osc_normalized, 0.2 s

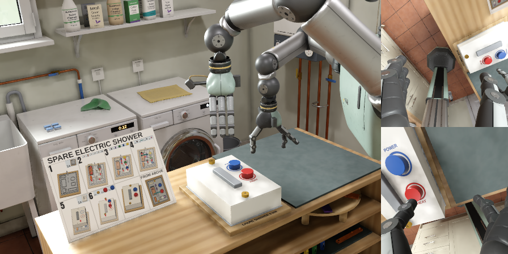R 316 -363 196, 0 1 -100, -95 -30 0, 103, tips 0 -61 145, 23 102 129, 0 60 147, -23 102 129. L 483 -29 440, 0 0 -100, 0 -100 0, 126, tips 0 76 145, 23 -74 147, 0 -74 147, -23 -74 147. Base. Camera 482 1117 903, 7 -92 -38, -100 -5 -6

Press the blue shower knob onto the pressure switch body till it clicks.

[-0.034, -0.036, 0.008, 0.000, 0.000, 0.000, -0.67, 0.000, 0.000, 0.000, 0.000, 0.000, 0.000, 0.000, 0.000, 0.000, 0.000, 0.000, 0.000, 0.004, 0.002, -0.001, 0.000, 0.000, 0.000, -1.00, 0.000, 0.000, 0.000, 0.000, 0.000, 0.000, 0.000, 0.000, 0.000, 0.000, 0.000, 0.000, 0.000, 0.000, 0.000]
